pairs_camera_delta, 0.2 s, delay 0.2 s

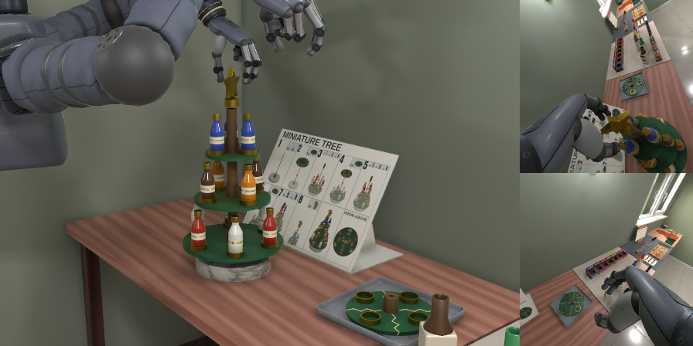R 57 -208 1063, 18 77 61, 91 11 -41, 43, tips 14 18 124, 24 75 125, 6 76 125, -10 40 66, -22 39 60. L -57 -216 1484, 0 97 26, -91 -10 39, 49, tips 15 -12 125, 23 -77 126, 6 -77 125, -10 -41 60, -22 -39 55. Base. Camera 1409, 0 -97 -26

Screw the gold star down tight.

R: position x=+0 y=+0 z=+0 grip=+1 thumb thumb_x=+0 thumb_y=+0 thumb_z=+0 index index_x=+0 index_y=+0 index_z=+0 middle middle_x=+0 middle_y=+0 middle_z=+0 ring ring_x=+0 ring_y=+0 ring_z=-1 little little_x=+0 little_y=+0 little_z=+0 | L: position x=+30 y=+0 z=-2 rotation rx=+0.1 ry=+0.0 rz=+0.0 grip=+15 thumb thumb_x=+0 thumb_y=+4 thumb_z=+0 index index_x=+1 index_y=-10 index_z=+0 middle middle_x=+1 middle_y=-10 middle_z=+0 ring ring_x=+0 ring_y=+0 ring_z=+3 little little_x=+0 little_y=+0 little_z=+3 | base forward=+0 left=+0 turn_left=+0.0
